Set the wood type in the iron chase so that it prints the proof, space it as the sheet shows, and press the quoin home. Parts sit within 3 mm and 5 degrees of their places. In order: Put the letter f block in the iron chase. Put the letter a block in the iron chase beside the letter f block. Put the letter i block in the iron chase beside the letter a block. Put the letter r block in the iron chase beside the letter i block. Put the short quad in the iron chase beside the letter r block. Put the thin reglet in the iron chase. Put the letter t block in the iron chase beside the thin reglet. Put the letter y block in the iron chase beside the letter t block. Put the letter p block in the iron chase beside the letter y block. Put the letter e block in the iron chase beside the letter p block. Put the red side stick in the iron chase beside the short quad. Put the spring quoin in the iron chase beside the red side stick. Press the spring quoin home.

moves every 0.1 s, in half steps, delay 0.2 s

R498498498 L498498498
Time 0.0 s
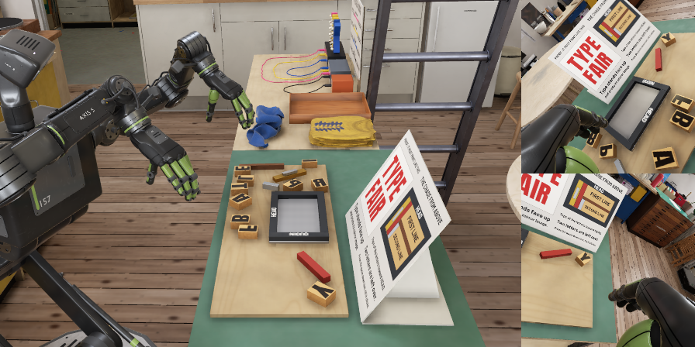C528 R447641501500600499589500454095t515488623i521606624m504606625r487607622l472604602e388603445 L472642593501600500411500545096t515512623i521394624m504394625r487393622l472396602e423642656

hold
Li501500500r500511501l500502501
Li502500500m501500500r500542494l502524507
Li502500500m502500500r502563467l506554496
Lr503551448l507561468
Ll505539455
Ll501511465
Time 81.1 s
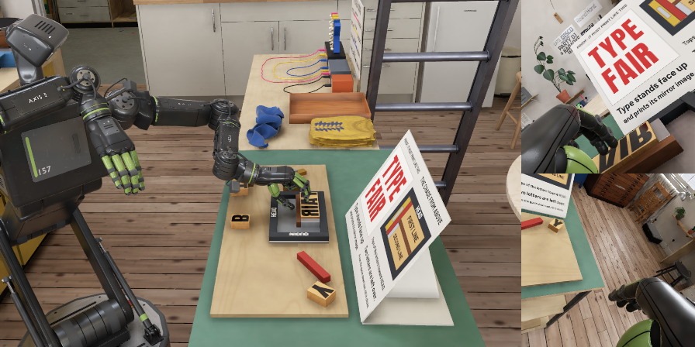C528 R420641512499600499565500424095t515488623i521606624m504606625r487607622l472604602e344603483 L520691568556583498417556503031t515476624i524430626m506430626r490460566l478461560e464660646

hold
hold
L483490512509516513500t500505500i500496500m500495500
L465482529519532528500
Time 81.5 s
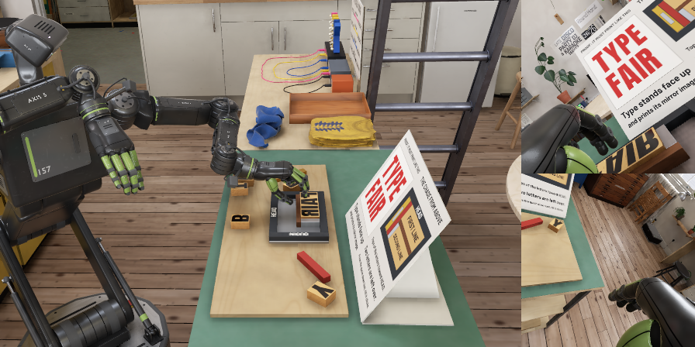C528 R420641512500600499565500424095t515488623i521606624m504606625r487607622l472604602e343603483 L519689568556583498417556503031t515476624i524430626m506430626r490460566l478461560e464659646

L450478541525548537500t500504500
L441480549526558541500
L435482552522564540500
L435484550516568538500
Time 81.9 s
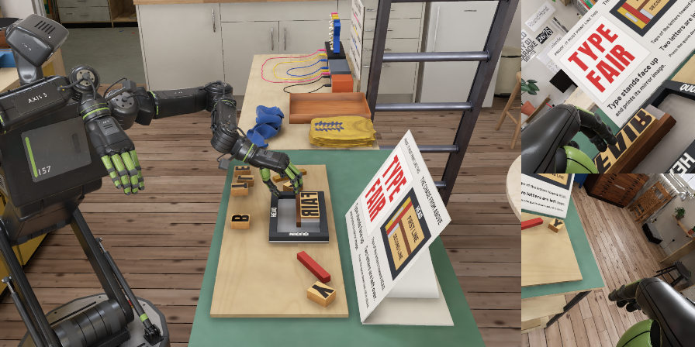C528 R420641513500600499565500424095t515488623i521606624m504606625r487607622l472604602e343603483 L511687575536593499412535533040t515481624i524426626m506425626r490460566l478461560e460648657

L437490548511566531500e436436560
L439494546508562525500e441448549
L441498549506562521500e448460537
L441502549503564514500e455478530
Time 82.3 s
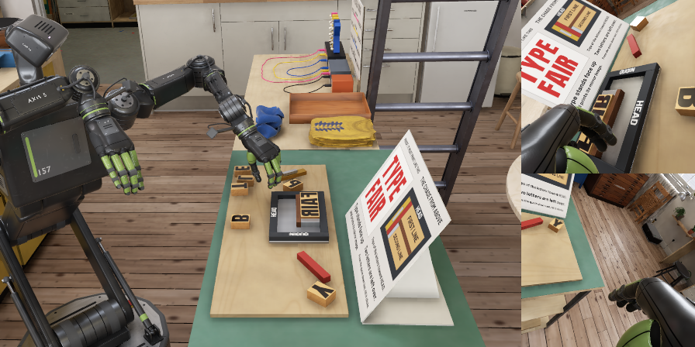C528 R420641513499600499565500424095t515488623i521606624m504606625r487607622l472604602e343603483 L496685586512599500434508575040t515481624i524426626m506425626r490460566l478461560e447631673

L439506546501564512500e461498528
L441508545499560508500
L446510539500554504500
L466508523500536502500
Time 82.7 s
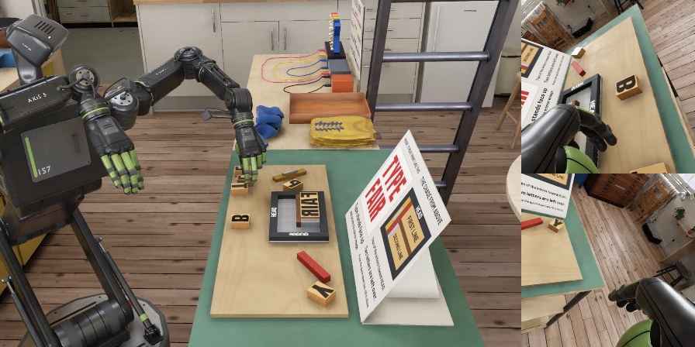C528 R420641513500600499565500424095t515488623i521606624m504606625r487607622l472604602e343603483 L483686596502600500474500597040t515481624i524426626m506425626r490460566l478461560e437626680

L485504509
hold
hold
hold
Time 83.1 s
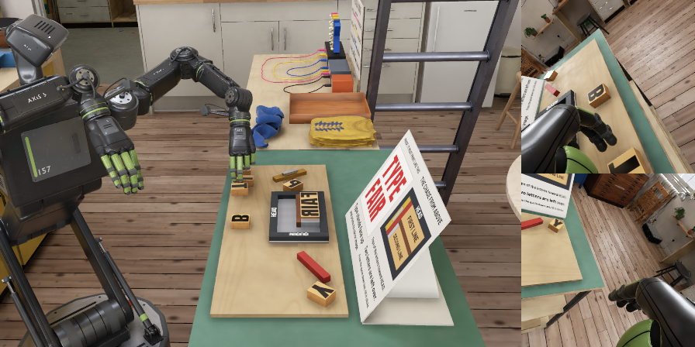C528 R420641513500600499565500424095t515488623i521606624m504606625r487607622l472604602e343603483 L477688601501600499495501600040t515481624i524426626m506425626r490460566l478461560e433627683

hold
L500500498
hold
L500500500
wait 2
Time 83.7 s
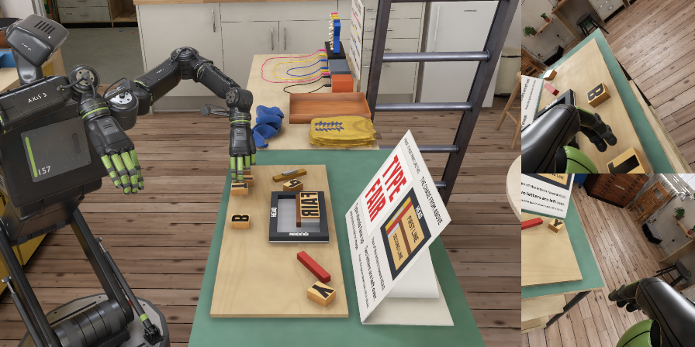C528 R420641513500600499565500424095t515488623i521606624m504606625r487607622l472604602e343603483 L477688601500600499495501600040t515481624i524426626m506425626r490460566l478461560e433627683

hold
L496512496502500500500
L493526493
L495532493
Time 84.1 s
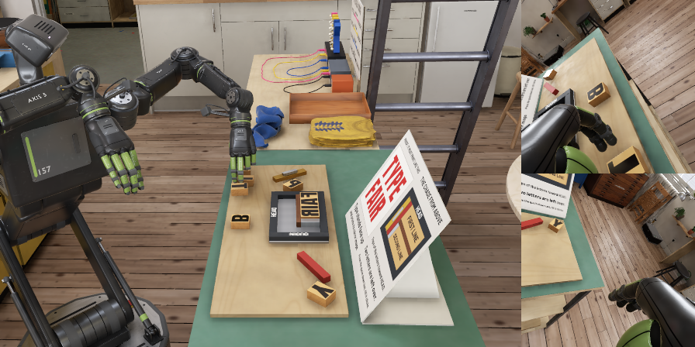C528 R420641513500600499565500424095t515488623i521606624m504606625r487607622l472604602e343603483 L478688601500600500495500600040t515481624i524426626m506425626r490460566l478461560e433627683

L496528496
L498526498
L496522500
L498512500
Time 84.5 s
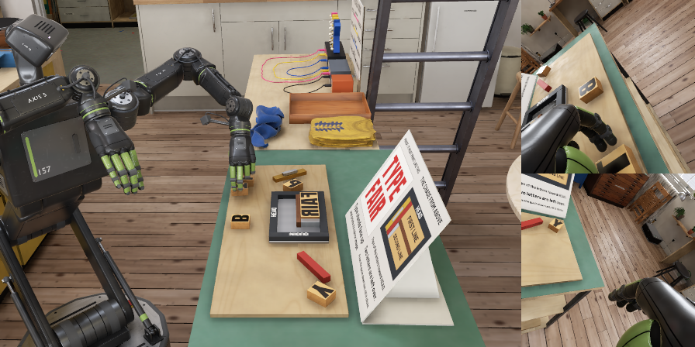C528 R420641513500600499565500424095t515488623i521606624m504606625r487607622l472604602e343603483 L477695600500600500495500600040t515481624i524426626m506425626r490460566l478461560e435628682

hold
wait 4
L498496498
hold
hold
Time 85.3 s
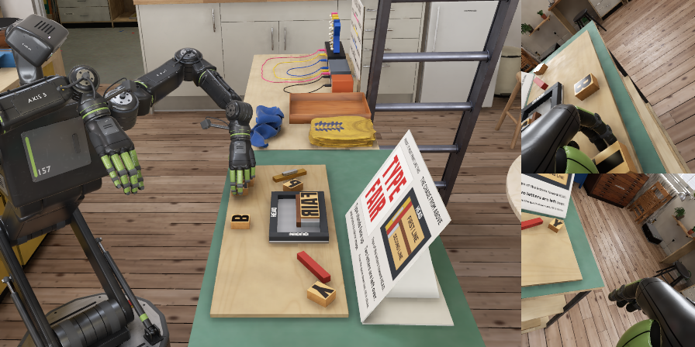C528 R420641513500600499565500424095t515488623i521606624m504606625r487607622l472604602e343603483 L477698600500600500495500600040t515481624i524426626m506425626r490460566l478461560e436628681

L500498498
hold
Lt500494500i500506500m500506500
hold
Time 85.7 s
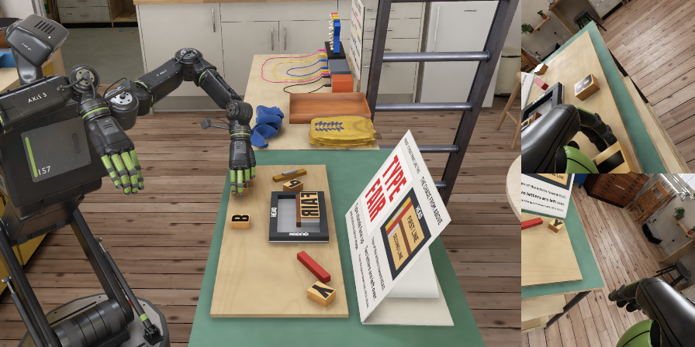C528 R420641513500600499565500424095t515488623i521606624m504606625r487607622l472604602e343603483 L477698600500600500495500600040t515481624i524426626m506425626r490460566l478461560e436628681

Lt500494500i500506500m500506500
Li500503499m500502499
Lt501488498i499505499m500504498r500500498l501500498
Lt502482496i499508498m499507497r500500497
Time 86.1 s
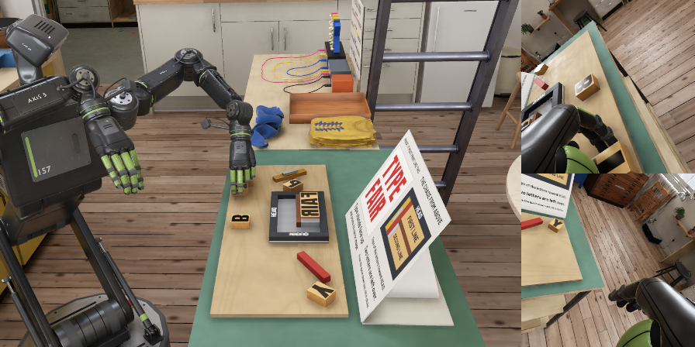C528 R420641513500600499565500424095t515488623i521606624m504606625r487607622l472604602e343603483 L477698600500600500495500600035t515479625i524430626m507429626r490460566l478461560e436628681

Lt502481495i499509498m499508497l501500497
Lt502480495i499511497m500509497r500500497
Lr500500497l501500497
hold
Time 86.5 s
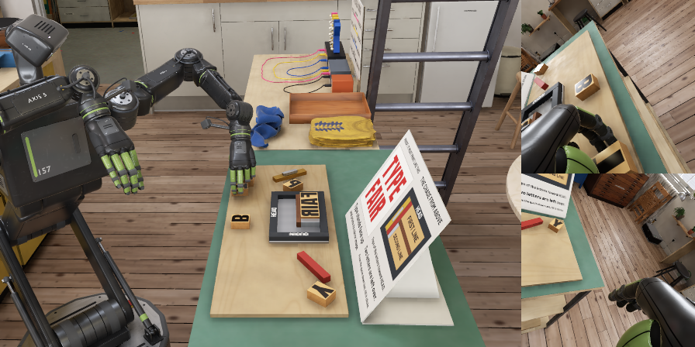C528 R420641513500600499565500424095t515488623i521606624m504606625r487607622l472604602e343603483 L477698600500600500495500600033t515477625i524430626m506429625r490460563l479461557e436628681

Lr500500497l500500498
L498494500l500500498
L498474500
L498454498r500499498l500499498
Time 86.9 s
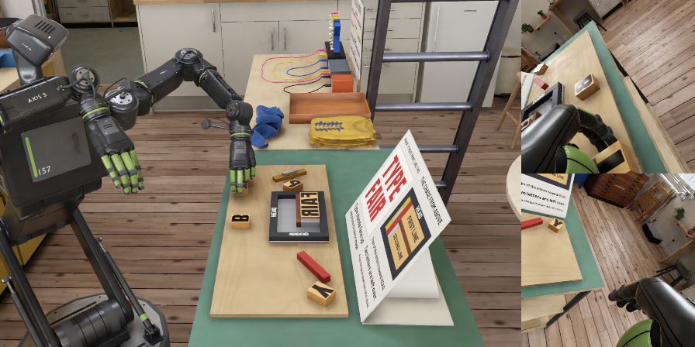C528 R420641513500600499565500424095t515488623i521606624m504606625r487607622l472604602e343603483 L477698600500600500495500600033t515477625i524430625m507429625r490460559l479461554e436628681

L498444498
L498446500
L498466500r500499499l500499499
hold
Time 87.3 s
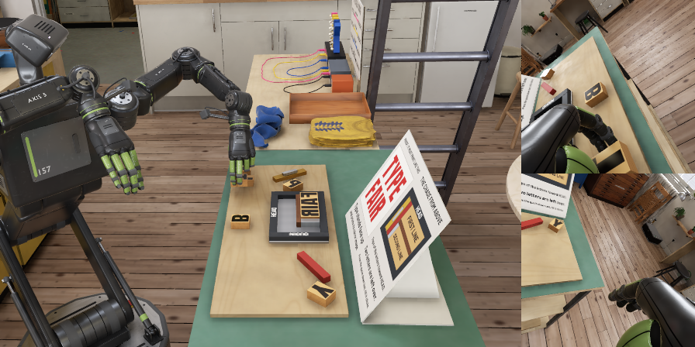C528 R420641513500600499565500424095t515488623i521606624m504606625r487607622l472604602e343603483 L477689600500600500495500600033t515477625i524430625m507429625r490460558l479460552e434627682

hold
Lt502481495r499499499l500499499
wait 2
B502498500
B508494500
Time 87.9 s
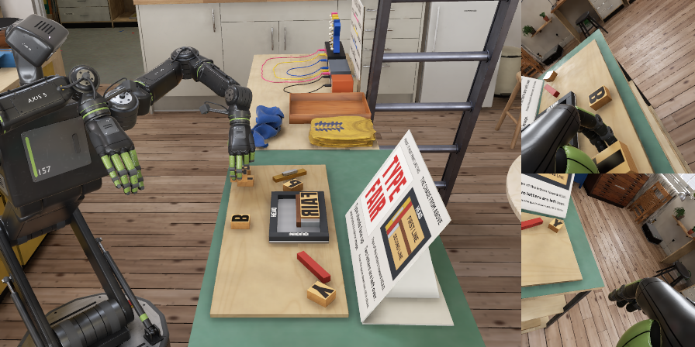C528 R420641513500600499565500424095t515488623i521606624m504606625r487607622l472604602e343603483 L477686600500600500495500600033t515477625i524430625m507429625r490458556l478458551e434627682

B516488500
B524482500
B532476500
L499498494 B539471500
